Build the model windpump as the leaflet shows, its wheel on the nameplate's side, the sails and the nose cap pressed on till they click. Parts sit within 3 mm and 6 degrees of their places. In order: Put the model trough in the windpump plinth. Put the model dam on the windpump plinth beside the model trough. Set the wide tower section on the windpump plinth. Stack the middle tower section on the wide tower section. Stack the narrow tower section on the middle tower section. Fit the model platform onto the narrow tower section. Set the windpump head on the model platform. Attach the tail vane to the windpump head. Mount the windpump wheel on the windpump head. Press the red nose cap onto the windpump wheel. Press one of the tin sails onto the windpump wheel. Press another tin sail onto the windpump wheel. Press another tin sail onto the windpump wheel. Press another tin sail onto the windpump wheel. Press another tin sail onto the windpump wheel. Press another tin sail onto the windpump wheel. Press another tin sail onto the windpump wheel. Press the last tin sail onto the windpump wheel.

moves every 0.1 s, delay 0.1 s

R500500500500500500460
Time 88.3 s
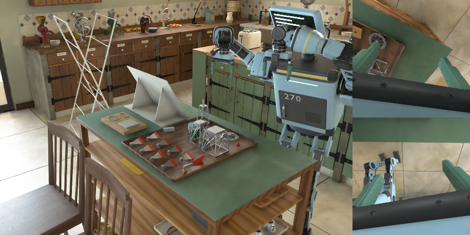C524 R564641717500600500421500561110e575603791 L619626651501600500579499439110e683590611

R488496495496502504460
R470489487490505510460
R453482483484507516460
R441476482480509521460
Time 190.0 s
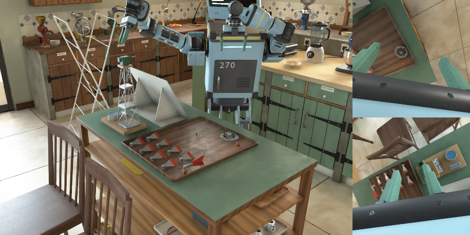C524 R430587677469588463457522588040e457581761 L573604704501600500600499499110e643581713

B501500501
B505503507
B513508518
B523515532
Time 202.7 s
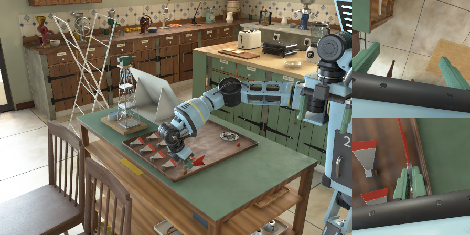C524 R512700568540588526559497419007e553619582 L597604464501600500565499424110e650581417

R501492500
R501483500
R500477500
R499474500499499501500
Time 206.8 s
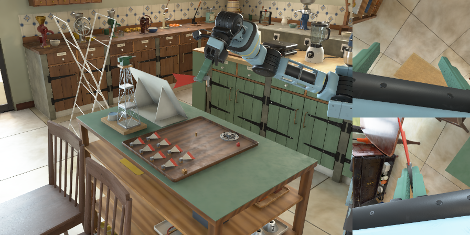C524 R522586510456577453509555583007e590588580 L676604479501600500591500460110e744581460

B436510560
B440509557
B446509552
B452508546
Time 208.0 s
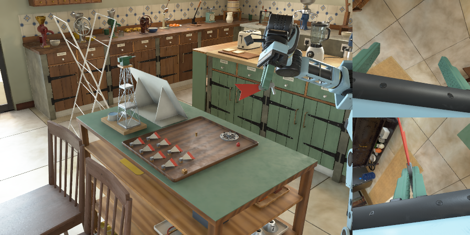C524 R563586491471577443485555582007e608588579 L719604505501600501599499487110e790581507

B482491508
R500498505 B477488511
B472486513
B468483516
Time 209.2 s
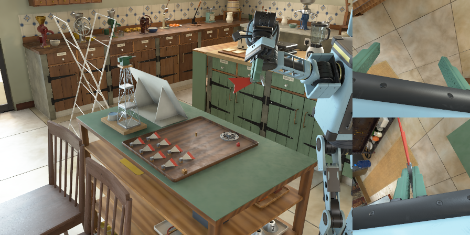C524 R560586514481577439471555578007e589588607 L711604554500600501600499504110e780581567

B438466530
B437465531
B436465531
B435464532
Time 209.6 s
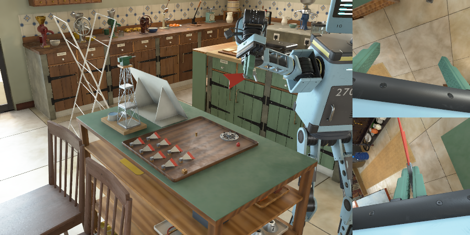C524 R556586526487577437464555575007e577588621 L703604580500600500599499513110e771581598

B435464532
B435464532
B435464532
B436464532
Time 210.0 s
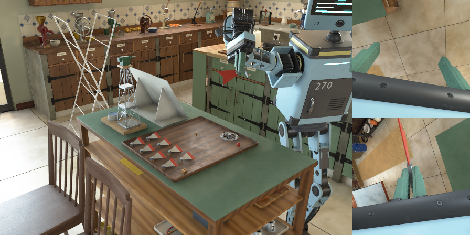C524 R551585538493577436457555571007e563588634 L693604605500600500597500523110e758581630

B437465531
B439467530
B441468529
B443469528
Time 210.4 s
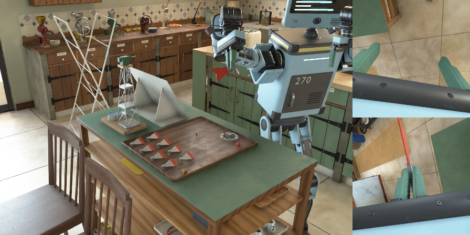C524 R546585548499577436451555567007e548588645 L680604628500600500595499531110e744581659

B446470526
B449472525
B452474523
B456477521
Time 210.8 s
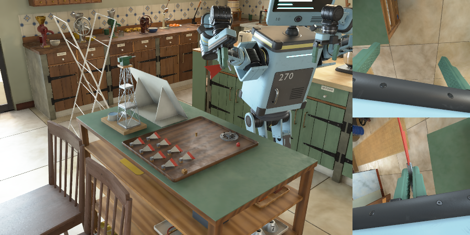C524 R540586556504577436446555563007e536588654 L668604647501600500592499538110e729581682

B460479520
B464481518
B469483515
B474486513
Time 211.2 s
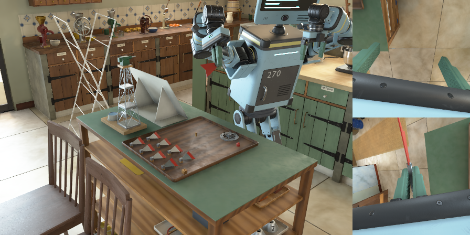C524 R536585562507577436443555560007e526588659 L659604659500600500590499543110e718581698

B478489511
B483491508
B488494505
B494497503
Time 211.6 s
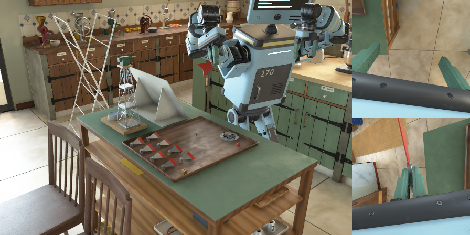C524 R534585565509577437441555559007e522588661 L654604665501600500589499546110e712581705

B496498498
B491495488
B481490473
R495499503500500500500 B469485458
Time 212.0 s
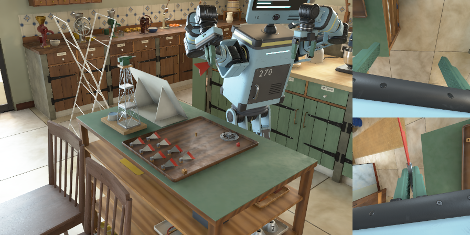C524 R525586569506577437443554561007e515588668 L650604665500600501590500543110e707581705

R492499505 B459480446
B452477437
B448476431
B447476428
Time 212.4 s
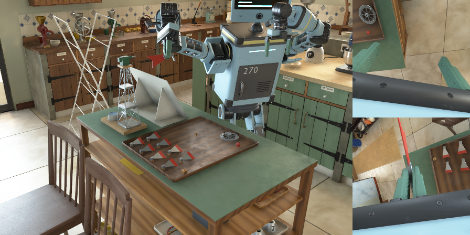C524 R475586606495577437455555570007e485588704 L615604678501600501597499525110e680581705

B448476428
B450477432
B456479440
B464483451
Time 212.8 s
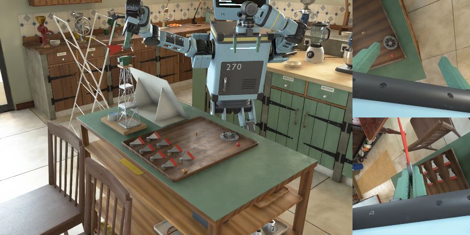C524 R430586656482577439470555578007e460588749 L582604698501600500600499505110e651581711

B473487463
B484492477
hold
hold
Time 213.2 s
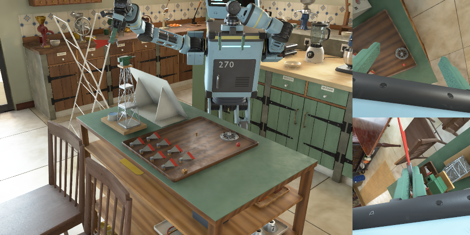C524 R417585678478577440476555580007e453588767 L571604708501600500600499498110e641581715

hold
hold
hold
hold
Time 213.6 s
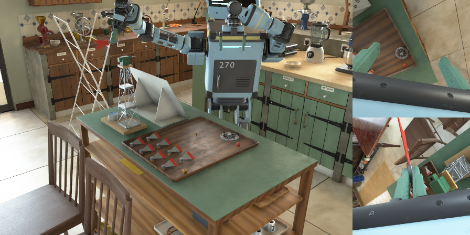C524 R418586675478577441476555580007e453588766 L572604706501600500600499498110e641581714

hold
hold
hold
hold
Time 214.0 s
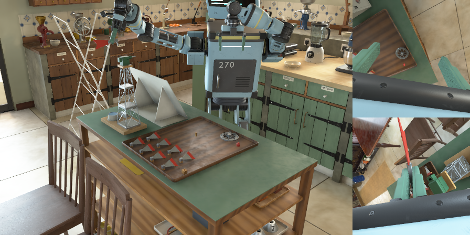C524 R417586675478577441476555580007e453588766 L571604706501600500600499498110e641581715

R501502500505496505500
R502504498510492511500
R505507495514489515500
R507510494518487517500
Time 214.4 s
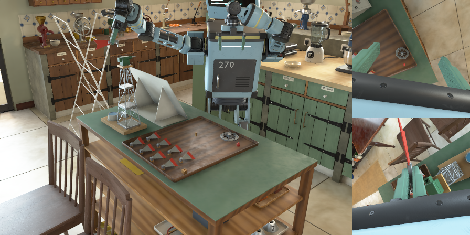C524 R418587675473581448461540583007e455586763 L571604706501600500600499498110e641581715

R507511494520486517500
R506511495519486515500
R504510497515489512500
R503510498511492508500
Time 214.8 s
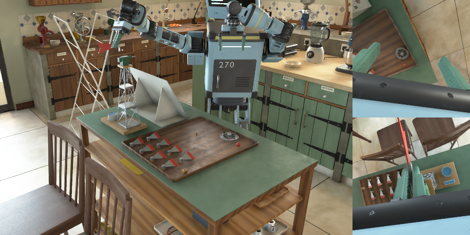C524 R421592672462585463439507579007e459583757 L571604706501600500600499498110e641581715

R502506499506496504500
hold
hold
hold
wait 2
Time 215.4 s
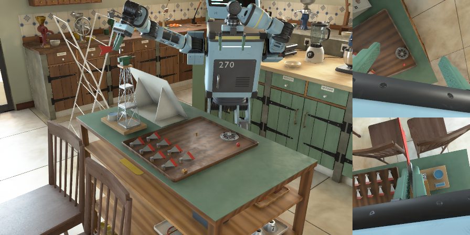C524 R422594672461586467436501577007e459583756 L571604706501600500600499498110e641581715

R499500499500499500500
hold
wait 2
R499505501501501500500
R499510501501501499500
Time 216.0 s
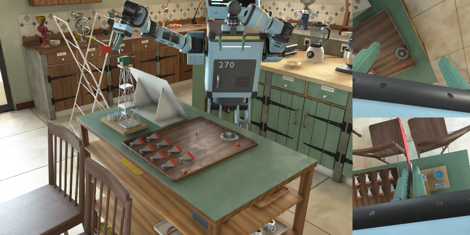C524 R421594672461586466436501577007e459584756 L571604706501600500600499498110e641581715

R498512501
R499511501
R499509501
R500507500
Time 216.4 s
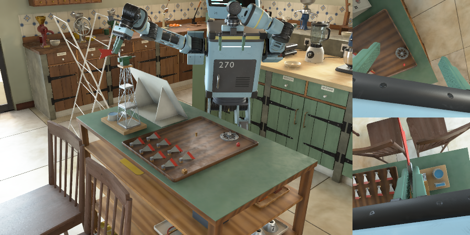C524 R421599672461586467437501577007e458586757 L571604706501600500600499498110e641581715

R500506500
R500505500
hold
hold
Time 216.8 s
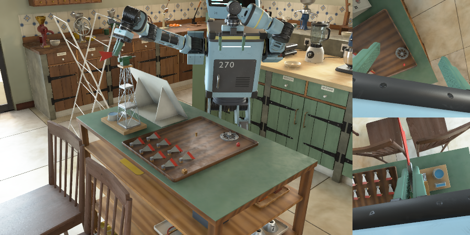C524 R421601672461586467437501577007e457587758 L571604706501600500600499498110e641581715

hold
R501504499
R500507499
R500508500
R500506500
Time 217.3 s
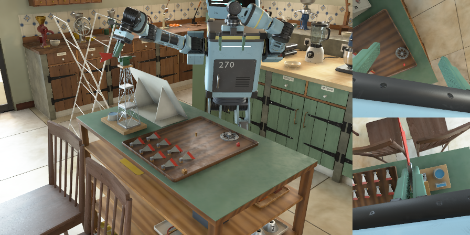C524 R421603672461586467437501577007e456588758 L571604706501600500600499498110e641581715

R500504500
hold
hold
hold
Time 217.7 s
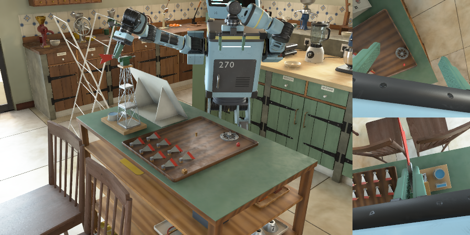C524 R421604672461586467436501577007e456589759 L571604706501600500600499498110e641581715

R500502500500500499513
hold
R499500500500500500500
hold
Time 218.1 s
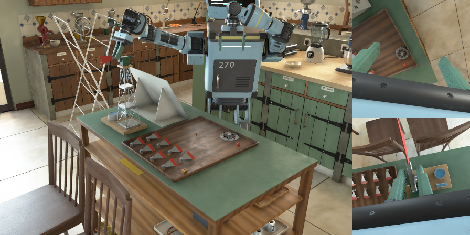C524 R421605672462586467436501577020e456589759 L571604706501600500600499498110e641581715

hold
hold
hold
R505491504
R511481508500501500500
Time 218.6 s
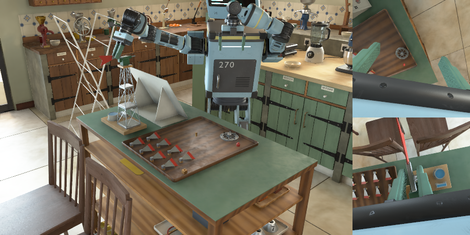C524 R421604672462586467436501577020e456589759 L571604706501600500600499498110e641581715

R526479509500505497500
R542487507500510494518
R553504501500513492500e505494497
R559519496500514491500e504497494
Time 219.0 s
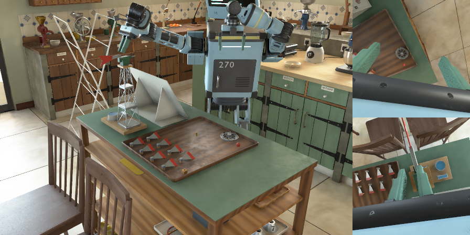C524 R431597676463588470442504582025e457586759 L571604706501600500600499498110e641581715

R561530492500514491500
R560535490500513492500
R558537489501513492500
R558537488501513492500
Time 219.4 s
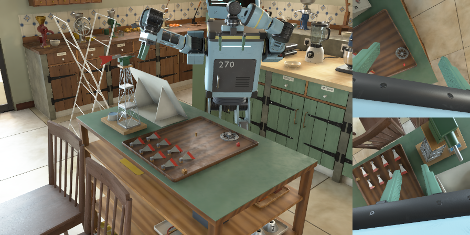C524 R460610672469592478463510592038e460587753 L571604706501600500600499498110e641581715

R557537488500512492500e513503477
R556538488500512492500e515503476
R555539488501512493500e517505475
R556539487501512493500e520506473
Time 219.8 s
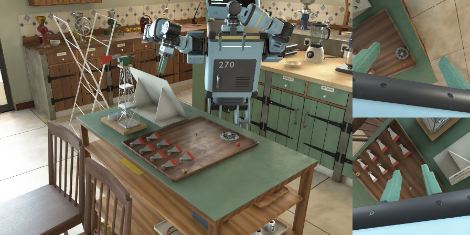C524 R484626667476596484482512598038e466588743 L571604706501600500600499498110e641581715

R556538487501512493500e522507473
R555538487501512493500e524510472
R555538488501512493500e527511472
R555539488501512493500
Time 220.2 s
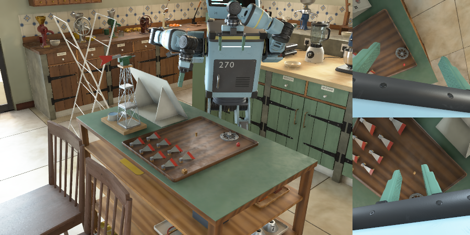C524 R508642662483598490501510599038e477592730 L571604706501600500600499498110e641581715

R554538487501511494500
R555540488501511494500
R555539488501511494500
R554539488501511494500
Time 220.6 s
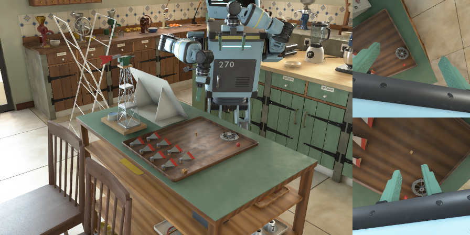C524 R532659657491599495520507598038e492600719 L571604706501600500600499498110e641581715

R553540489502511494500
R552541490502510494500
R550544491501508495500
R545546492501506497500
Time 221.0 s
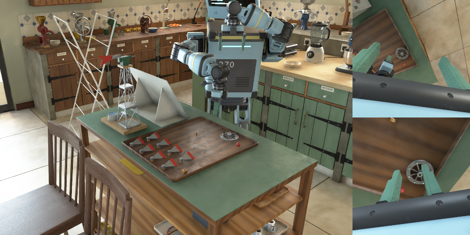C524 R555677652499600500535501594038e510612711 L571604706501600500600499498110e641580715

R531542494500503498500
R518535497
R506520498
hold
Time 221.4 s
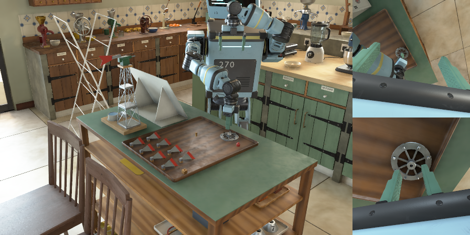C524 R567693650501600501539499592038e521621710 L572604706501600500600499498110e641581715

hold
hold
R500510499
R499520499
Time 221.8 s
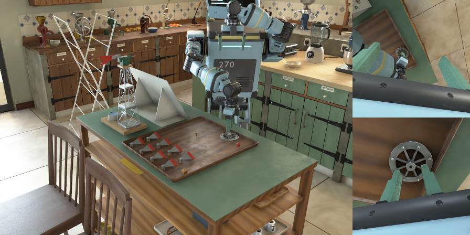C524 R567694650501600500539499592038e521622710 L571604706501600500600499498110e641580715

R500523500
R500517500
R500509500
hold
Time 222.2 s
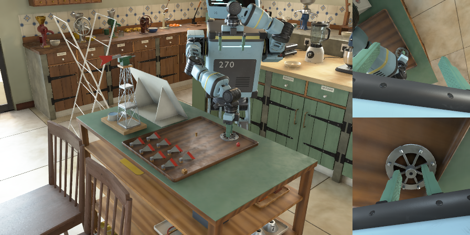C524 R567702650501600500539499592038e523627710 L571604706501600500600499498110e641581715

R500501500
R500501500500500500462
hold
hold
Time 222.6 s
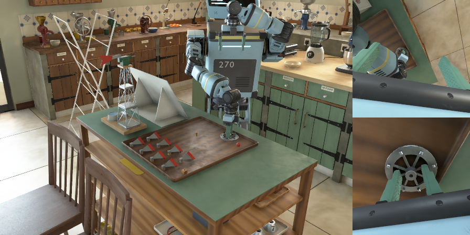C524 R567703650501600500539499592025e523627710 L571604706501600500600499498110e641581715

hold
hold
hold
R500490500e499490498
R500478499e495483498
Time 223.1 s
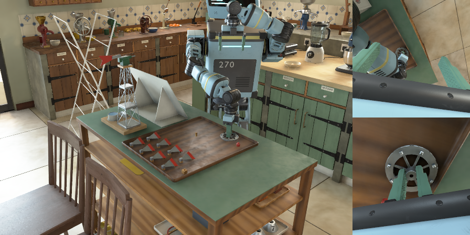C524 R567703650501600500539499592019e523627710 L571604706501600500600499498110e641581715

R498461498498499499500
R496450498496498497500
R492439495492496495500
R489436494489495494500
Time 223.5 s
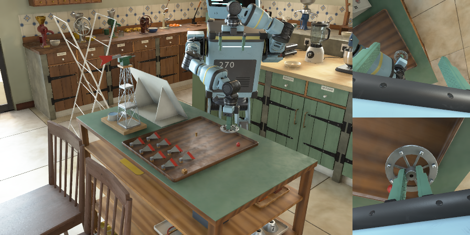C524 R565684649504600495537503593019e513613710 L571604706501600500600499498110e641581715

R486436494487494493500
R484435494486494493500
R484435495484494493500
R484434497483494493500
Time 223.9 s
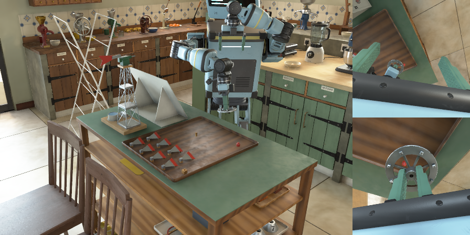C524 R559656646515596476530519593019e496600717 L571604706501600500600499498110e641581715

R485434499482495493500e465475524
R487432501481496494500
R489431503480496495500
R491433503480496495500
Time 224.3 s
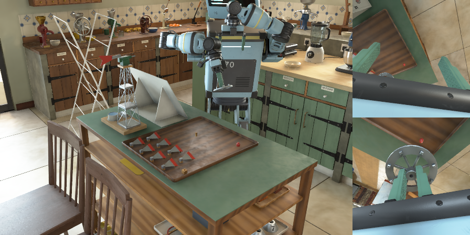C524 R553627647526583451526542587019e482590727 L571604706501600500600499498110e641581715

R492432504479497496500
R494433505479497496500
R496442505481498497500e487488517
R498457503484498498500e492489513
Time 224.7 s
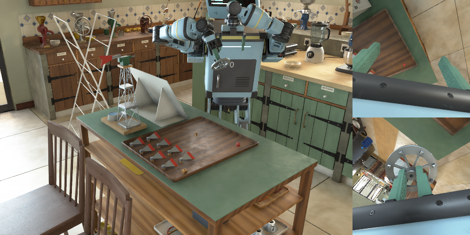C524 R550598649533563430526565571019e475585735 L571604706501600500600499498110e641581715

R500477501491499499500e495496507
R500491500
hold
hold
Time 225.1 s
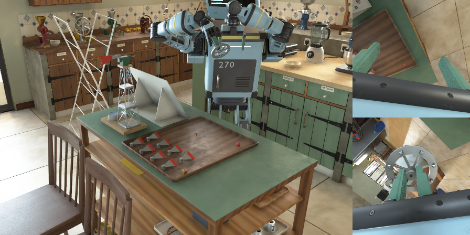C524 R549590649535554424526573564019e474584737 L571604706501600500600499498110e641581715

hold
B500502495
B500506485
B500511473
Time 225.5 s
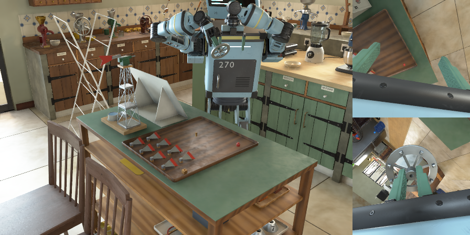C524 R549590649534555423526573564019e474584738 L571604706501600500600499497110e641581714

B500515463
B500518453
B500522445
B500525437
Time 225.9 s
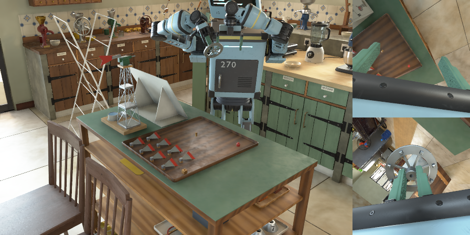C524 R538590655524555420534573560019e475584755 L567604709501600500599499485110e637581707

R501500500 B500527431
B500529426
B501531423
B501531420
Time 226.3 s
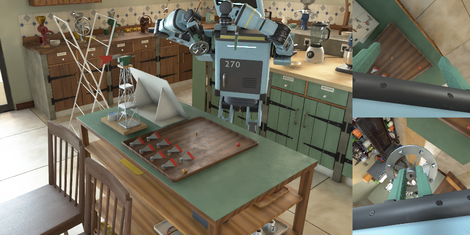C524 R521590669507554416546573551019e481584780 L561604715501600500593499464110e629581698

B501531420
B501531422
B501530424
B500528428
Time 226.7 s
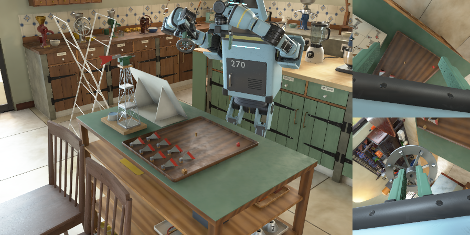C524 R507590687487554417557573539019e493584805 L557604723501600500582499443110e618581691

B500525434
B500523442
B500520450
B500516459
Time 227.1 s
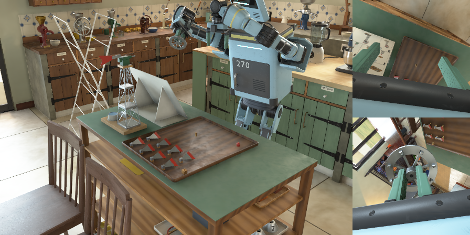C524 R498590704472554421563573527019e507584822 L554604730501600500570499429110e609581687

B500512469
B500508480
B500503491
hold
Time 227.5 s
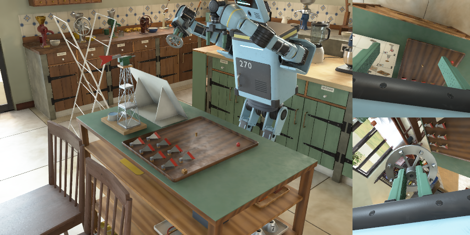C524 R496590712465555424565573522019e512584827 L553604733501600500564499423110e605581686

hold
hold
hold
hold
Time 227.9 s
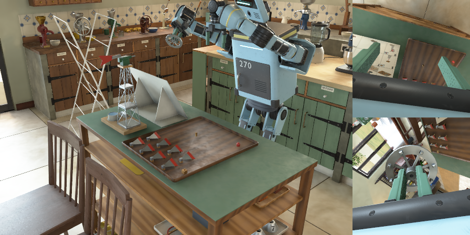C524 R495590712465555424565572522019e512584827 L553604733501600500564499423110e605581686

R499506499e496508497 L499504499
R497515498501500499500e490522493 L498512498501500499500e492515495
R496524497e485535490 L497520498e487526492
R498524498500500499500e484539491 L497523499501500499500e487528492
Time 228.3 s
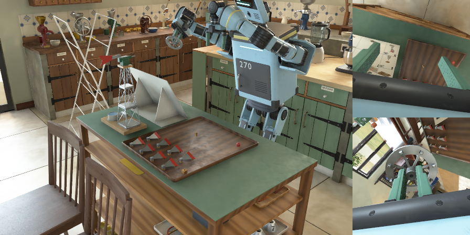C524 R495595712466556424566572523019e508592825 L553608732502600501564499423110e603587684

R500527499e485541492 L499526500e489527491
R501521500500500500500e488535493 L501522501e493521492
R502517501e490531493 L502519501e494519494
R502518501e491532493 L501520500e494521495
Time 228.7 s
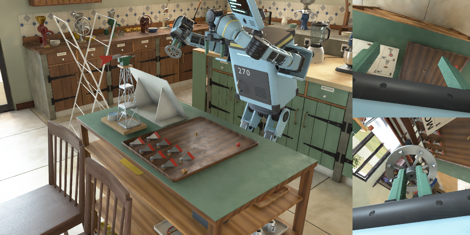C524 R494606711466556425567571523019e503608821 L552618732502600501564500423110e599597680

R501519500e491533493 L501520500e494522496
R501518500e493531493 L501519501e495520497
R501517500e494529494 L501518501e496519498
R501519501499500501500e494530494 L501520501499500501500e496520498
